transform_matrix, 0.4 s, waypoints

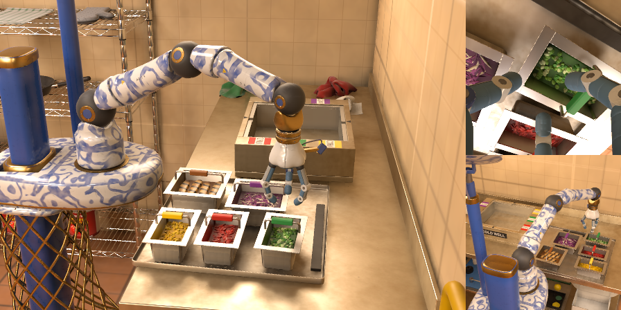R 621 -237 137, 0 0 -100, -8 -100 0, 49, tips 0 -33 147, 28 16 146, -28 16 147. Base. Camera 670 -1555 814, -13 91 -40, 99 13 -1
matrix: 0.997 -0.081 0.001 0.621 -0.081 -0.997 0.002 -0.237 0.001 -0.002 -1.000 0.137; gripper: 0.049; thumb: 0.000 -0.033 0.147; index: 0.028 0.016 0.146; middle: -0.028 0.016 0.147
base: 0.000 0.000 0.000

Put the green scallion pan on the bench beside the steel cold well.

matrix: 0.997 -0.081 0.001 0.621 -0.081 -0.997 0.001 -0.236 0.001 -0.001 -1.000 0.138; gripper: 0.050; thumb: 0.000 -0.033 0.146; index: 0.029 0.017 0.147; middle: -0.029 0.017 0.147
base: -0.002 -0.058 0.001
